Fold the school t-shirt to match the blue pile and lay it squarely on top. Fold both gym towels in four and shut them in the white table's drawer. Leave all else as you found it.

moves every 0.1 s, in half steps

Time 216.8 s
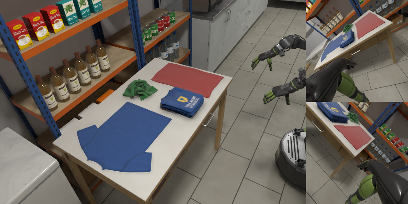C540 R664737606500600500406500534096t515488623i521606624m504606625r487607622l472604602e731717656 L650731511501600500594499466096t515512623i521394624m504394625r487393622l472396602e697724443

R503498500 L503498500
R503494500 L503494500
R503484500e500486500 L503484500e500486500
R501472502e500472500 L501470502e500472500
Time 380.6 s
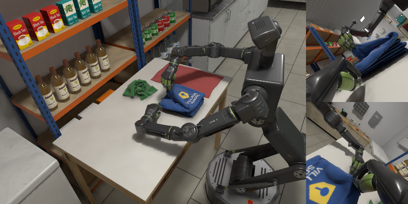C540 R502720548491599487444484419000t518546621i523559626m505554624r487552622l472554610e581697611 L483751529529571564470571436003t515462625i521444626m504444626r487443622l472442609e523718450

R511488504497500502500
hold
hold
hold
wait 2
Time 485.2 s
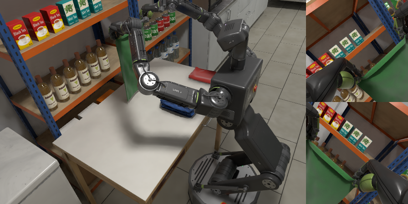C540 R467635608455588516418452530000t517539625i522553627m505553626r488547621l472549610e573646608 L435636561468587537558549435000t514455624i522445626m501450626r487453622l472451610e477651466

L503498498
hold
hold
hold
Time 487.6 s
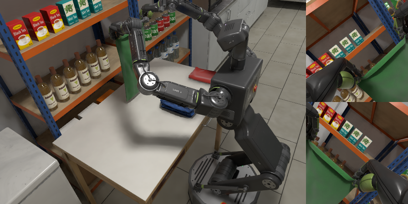C540 R467635608455588516418452531000t517539625i522553627m505553626r488547621l472549610e573646608 L435636561468587537558549435000t514455624i522445626m501450626r487453622l472451610e477651466

hold
hold
hold
hold
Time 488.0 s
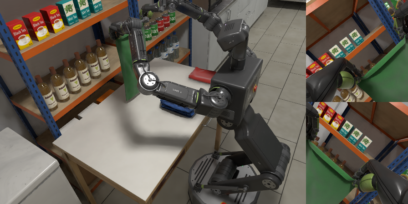C540 R467635608455588516418452531000t517539625i522553627m505553626r488547621l472549610e573646608 L435636561468587537558549435000t514455624i522445626m501450626r487453622l472451610e477651466

hold
hold
hold
hold
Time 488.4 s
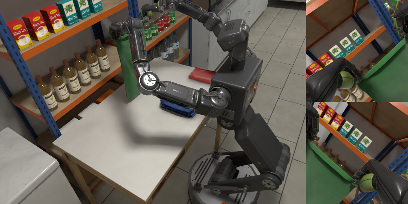C540 R467635608455588516418452531000t517539625i522553627m505553626r488547621l472549610e573646608 L435636561468587537558549435000t514455624i522445626m501450626r487453622l472451610e477651466

hold
hold
hold
hold
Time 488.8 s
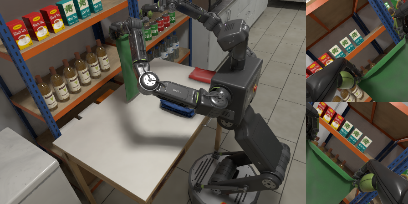C540 R467635608455588516418452531000t517539625i522553627m505553626r488547621l472549610e573646608 L435636561468587537558549435000t514455624i522445626m501450626r487453622l472451610e477651466

hold
hold
hold
B498504500
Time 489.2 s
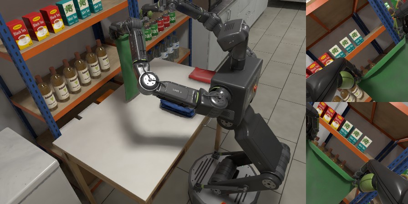C540 R467635608455588516418452531000t517539625i522553627m505553626r488547621l472549610e573646608 L435636561468587537558549435000t514455624i522445626m501450626r487453622l472451610e477651466

B493512500
B488522500
B483532499
B479540499
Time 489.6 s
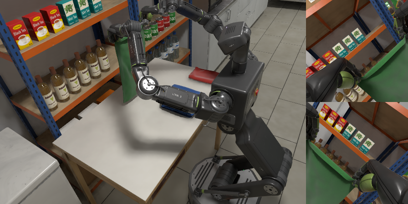C540 R467635597454588516418452531000t517539625i522553627m505553626r488547621l472549610e572645599 L434636550468587537558549435000t514455624i522445626m501450626r487453622l472451610e476651456

B475547499
B472552499
B470556499
B469558499
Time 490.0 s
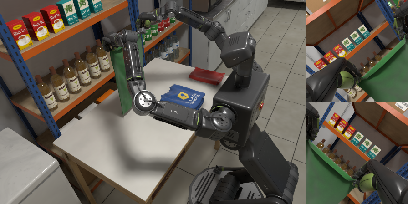C540 R464635571455588517418452531000t517539625i522553627m505553626r488547621l472549610e570646574 L431636524468587537558549434000t514455624i522445626m501450626r487453622l472451610e473651432

B468559499
B468559499
B470557499
B472553499
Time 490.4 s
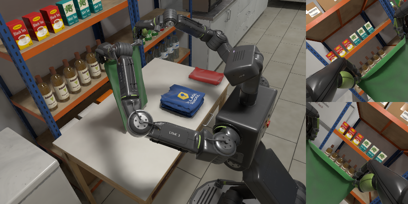C540 R461635542455587517418452531000t517539625i522553627m505553626r488547621l472549610e567646546 L428636495468587537558549434000t514455624i522445626m501450626r487453622l472451610e470651404

B474548500
B478541500
B483533499
B487524499
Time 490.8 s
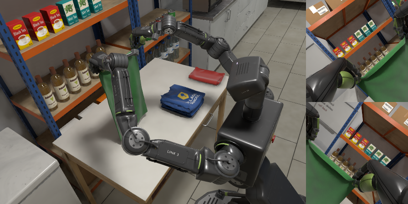C540 R459635524455587517418452531000t517539625i522553627m505553626r488547621l472549610e565646525 L426636477469587537558549434000t514455624i522445626m501450626r487453622l472451610e467651385

B492515500
hold
hold
hold
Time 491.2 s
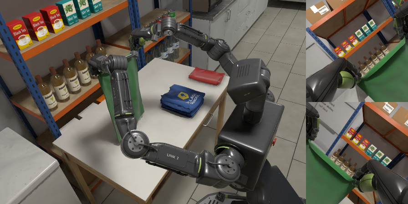C540 R458635522455588517418452531000t517539625i522553627m505553626r488547621l472549610e564646521 L426636475469587537558549434000t514455624i522445626m501450626r487453622l472451610e467650380

hold
hold
hold
hold
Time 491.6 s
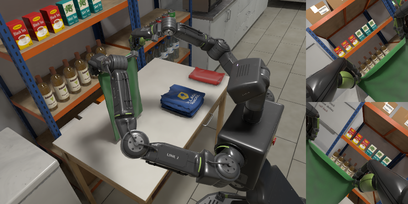C540 R459635521455587517418452531000t517539625i522553627m505553626r488547621l472549610e564646521 L426636475468587537558549434000t514455624i522445626m501450626r487453622l472451610e467651380

hold
hold
hold
hold
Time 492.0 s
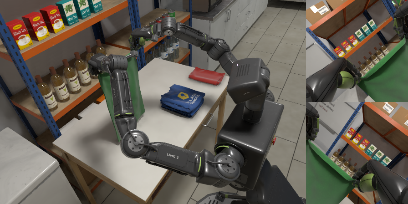C540 R458635522455588517418452531000t517539625i522553627m505553626r488547621l472549610e564646521 L426636475469587537558549434000t514455624i522445626m501450626r487453622l472451610e467651380

hold
hold
hold
hold
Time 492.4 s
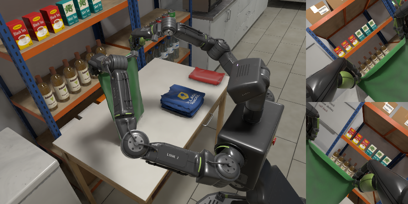C540 R459635522455588517418452531000t517539625i522553627m505553626r488547621l472549610e564646521 L426636475468587537558549434000t514455624i522445626m501450626r487453622l472451610e467651380

hold
hold
hold
hold
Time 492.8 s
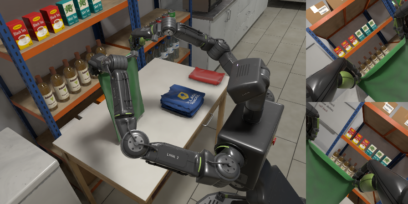C540 R458635522455588517418452531000t517539625i522553627m505553626r488547621l472549610e564646521 L426636475468587537558549434000t514455624i522445626m501450626r487453622l472451610e467651380

hold
hold
hold
hold
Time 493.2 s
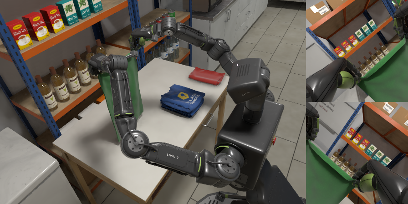C540 R458635522455588517418452531000t517539625i522553627m505553626r488547621l472549610e564646521 L426636475468587537558549434000t514455624i522445626m501450626r487453622l472451610e467651380

hold
hold
hold
hold
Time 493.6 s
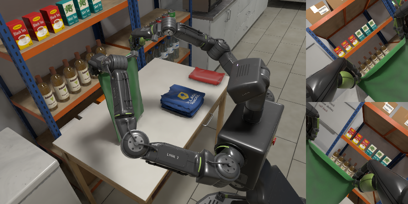C540 R458635522455588517418452531000t517539625i522553627m505553626r488547621l472549610e564646521 L426636475468587537558549434000t514455624i522445626m501450626r487453622l472451610e467651380

hold
hold
hold
hold
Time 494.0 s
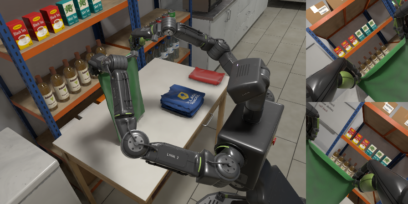C540 R458635522455588517418452531000t517539625i522553627m505553626r488547621l472549610e564646521 L426636475468587537558549434000t514455624i522445626m501450626r487453622l472451610e467651380

hold
hold
hold
hold
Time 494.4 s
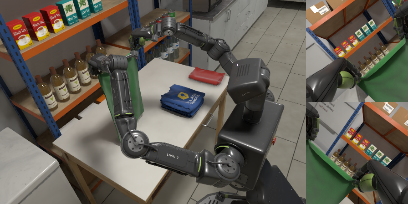C540 R458635522455588517418452531000t517539625i522553627m505553626r488547621l472549610e564646521 L426636475468587537558549434000t514455624i522445626m501450626r487453622l472451610e467651380

hold
hold
hold
hold
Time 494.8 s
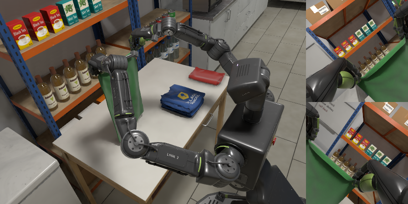C540 R458635522455588517418452531000t517539625i522553627m505553626r488547621l472549610e564646521 L426636475468587537558549434000t514455624i522445626m501450626r487453622l472451610e467651380

hold
hold
hold
hold
hold
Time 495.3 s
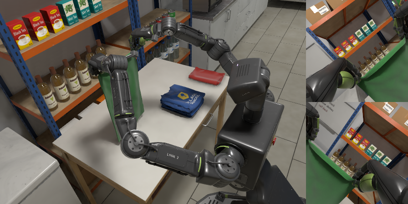C540 R458635522455588517418452531000t517539625i522553627m505553626r488547621l472549610e564646521 L426636475468587537558549434000t514455624i522445626m501450626r487453622l472451610e467651380

R514498492 L513498490499500498500
R524498485499500496500 L525498484498500497500
R533496478498500494500 L533496478496500498500
R540498473498498494500 L540498473495500496500
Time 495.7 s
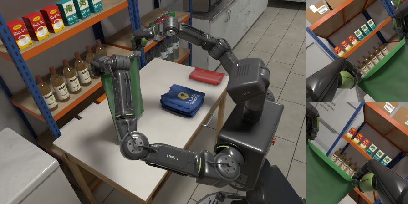C540 R462635519457589516417454532000t517539625i522553627m505553626r488547621l472549610e566645522 L430636472470588536558547433000t514455624i522445626m501450626r487453622l472451610e467650377

R544498469497498492500 L544500469494502495500
R549500468496500491500 L550500467492502493500
R552500463497500490500 L554498465492500493500
R558500461497498490500e526488505 L557500462491502494500
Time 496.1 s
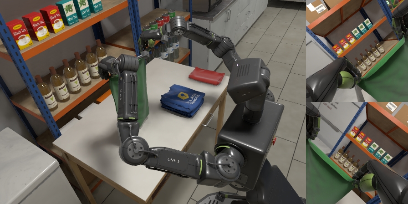C540 R472636512462591514414459532000t517539625i522553627m505553626r488547621l472549610e571644524 L440637465474591532560541431000t514455624i522445626m501450626r487453622l472451610e467650372

R562498459497498490500e526486505 L559500458490502493500e506488475
R562500459496498488500e522488503 L563500457490502493500e508484474
R562500456496498488500e521488502 L563500457490500493500
R562500456496498488500 L563502457491500492500t505467482
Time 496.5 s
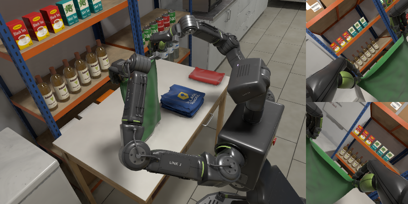C540 R485636503469594511411467532000t517539625i522553627m505553625r488547621l472549610e577641525 L453638456478594525561533428000t514455624i522445626m501450626r487453622l472451610e468647367

R562500459496498488500 L563500457490502490500
R559500458496500488500 L563500457490502493500
R559500458494500489500 L560500460490502493500
R558500461494498489500 L558500461491502492500
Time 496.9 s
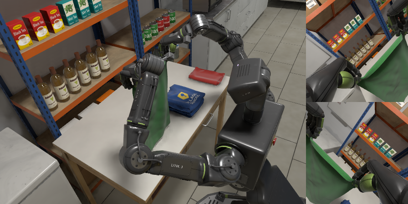C540 R498637494476597508409475533000t517539625i522553626m505553625r488547621l472549610e580639525 L466638447484597519562525426000t514455624i522445626m501450626r487453622l472451610e469645363

R555500463497498490500 L555500463491500492500
R551500464498498491500e515484494 L550500467491500494500
R544500469498500491500e515484494 L546500471494502495500e510484487
R540498473497500492500 L542500473494502495500e513482480
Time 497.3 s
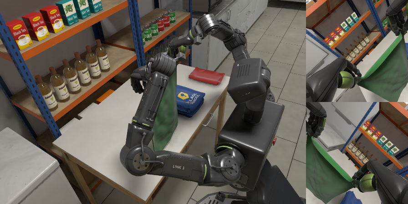C540 R509638486483598506407481532000t517539625i522553626m505553625r488547621l472549610e584636524 L477639440489598514563518424000t514455624i522445626m501450626r487453622l472451610e471643360

R533498478497498492500 L535500476495500496500e516480478
R527500482498498494500 L525500484495500496500e511486484
R511506494 L509506496
R494514505 L494514505
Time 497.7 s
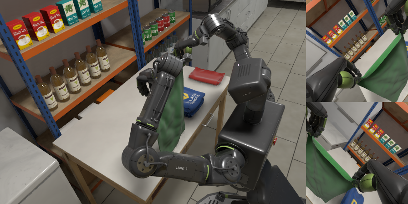C540 R514638483486599505406485532000t517539625i522553626m505552625r488547621l472549610e585635524 L482639436491599511563514423000t514455624i522445626m501450626r487453622l472451610e473640357

R482522513 L483522510
R479524516 L478524514
R478528517 L478526517
R476530518 L476528518
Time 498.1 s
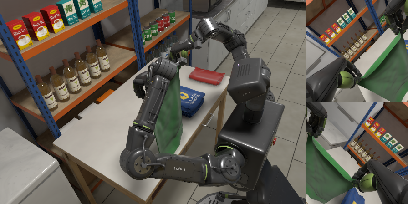C540 R509644486487599505406486532000t517539625i522553626m505552625r488547621l472549610e583639526 L477645439491599510563514423000t514455624i522445626m501450626r487453622l472451610e471643357

R473532520 L470532520
R467534522 L467534522
R464536525500502500500 L464534525
R462536529 L460534527500498500500
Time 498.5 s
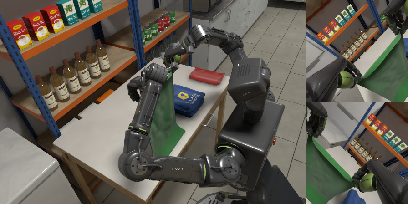C540 R502652491487599505406486532000t517539625i522553626m505552625r488547621l472549610e581644528 L470653444491599510563514423000t514455624i522445626m501450626r487453622l472451610e468648359

R460536530 L459536528
R460536530501502502500 L457536530501498502500
R457538530 L457538530501498502500
R457540530500502500500e485520504 L457540530
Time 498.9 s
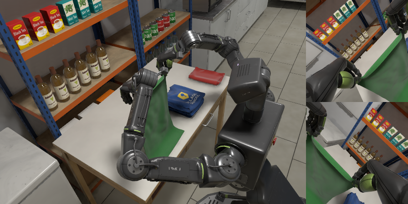C540 R492660498487599505407486533000t517539625i522553626m505552625r488547621l472549610e577649529 L460661451491599510564514424000t514455624i522445626m501450626r487453622l472451610e466653361

R457542530e487520502 L456542531500498500500
R458542531 L456542531
R458544531 L457542530
R458542531501502502500 L457542530501498502500
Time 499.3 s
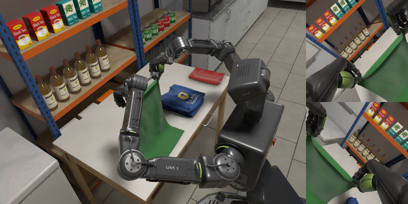C540 R483670505487599505407486534000t517539625i522553626m505552625r488547621l472549610e574654530 L450671458491599510564513425000t514455624i522445626m501450626r487453622l472451610e464659365

R460544530 L459542528
R460542527 L460542527
R463542528500502500500 L462542526
R465540526 L464542525500498500500
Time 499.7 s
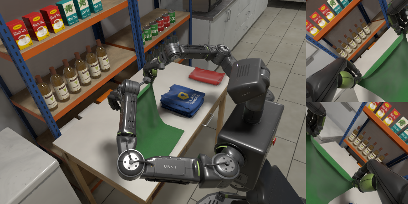C540 R473679511487599505407486535000t517539625i522553626m505552625r488547621l472549610e570660530 L441681464491599510565514425000t514455624i522445626m501450626r487453622l472451610e462664369

R468540524 L467540522
R471538522501502502500 L470536520501498502500
R473536520e485514496 L472534519
R476534518 L475532516
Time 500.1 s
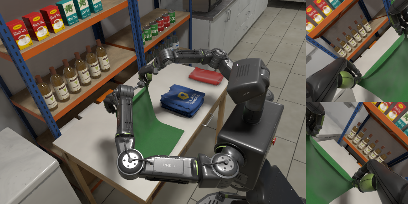C540 R466688516487599505408486536000t517539625i522553626m505552625r488547621l472549610e566664530 L434689469491599510566514426000t514455624i522445626m501450626r487453622l472451610e461668373

R479528516 L478530514500498500500
R481526514 L480528513
R484522512500502500500 L484522512
R490518510 L489516508
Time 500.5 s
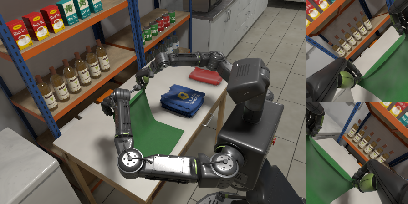C540 R461694519487599505408486536000t517539625i522553626m505552625r488547621l472549610e563667529 L429696473491599510566513426000t514455624i522445626m501450626r487453622l472451610e461671376

R496508505 L494508502
L500502500
R503496498
hold
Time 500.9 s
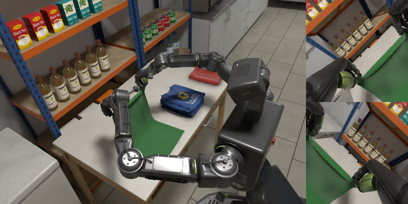C540 R461696520487599505408486537000t517539625i522553626m505552625r488547621l472549610e563668529 L428697473491599510566514427000t514455624i522445626m501450626r487453622l472451610e461672377

hold
hold
hold
hold
hold
R503498500
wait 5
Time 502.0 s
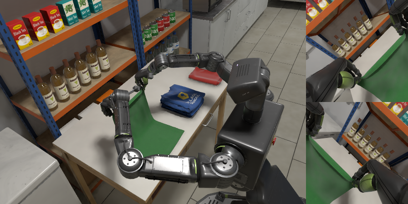C540 R460696520487599505408486537000t517539625i522553626m505552625r488547621l472549610e563668529 L428697473491599510566514427000t514455624i522445626m501450626r487453622l472451610e461672377

R511504494 L510502493
R519510488 L519508486
R524516485 L526514481499498498500e499502478
R527518482499498498500 L529518478e499502478
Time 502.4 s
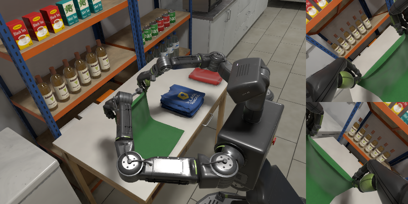C540 R464699518487599505408486537000t517539625i522553626m505552625r488547621l472549610e565669530 L432700470491599510567513427000t514455624i522445626m501450626r487453622l472451610e461673374

R532522479 L533520478
R536528478498498497500 L538526474497498500500
R538530477 L541528472
R539532476499498496500 L541530472498498497500
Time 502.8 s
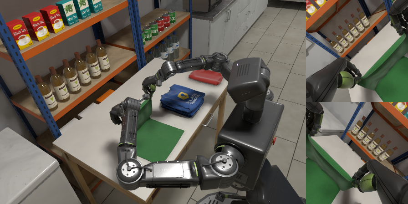C540 R471705513489599504407488536000t517539625i522553626m505552625r488547621l472549610e570671533 L440706465491599509568512428000t514455624i522445626m501450626r487453622l472451610e460675368

R542536473 L544534469
R544538472499500496500e519508508 L546536468496498498500
R546538471498500494500 L547538469495498496500e502510479
R547538472498500494500 L548540471495498496500e502508479
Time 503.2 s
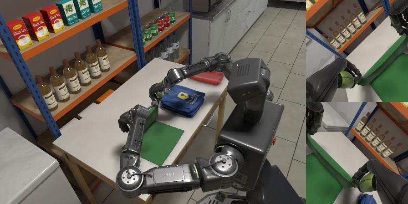C540 R480714507492600503407491535000t517539625i522553626m505552625r488547621l472549610e574674535 L450714458494600506569509428000t514455624i522445626m501450626r487453622l472451610e461678362

R547542472498500494500 L547542469496498495500
R547544472498500494500 L549546468496498495500
R544542472498500494500 L547546469495498496500
R542544473498500494500 L545546473495498496500
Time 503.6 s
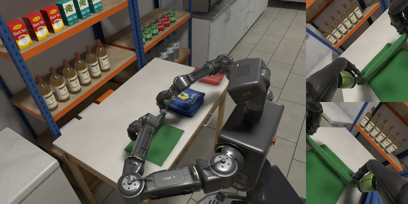C540 R490723501496600502407496536000t517539625i522553626m505552625r488547621l472549610e578678537 L460724452496600503571505429000t514455624i522445626m501450626r487453622l472451610e461681358

R541546474 L541546474495496496500
R540544477498500497500 L541546474496496495500
R539544478498500494500 L539546476496498495500
R534544479498500494500 L536544478495498496500
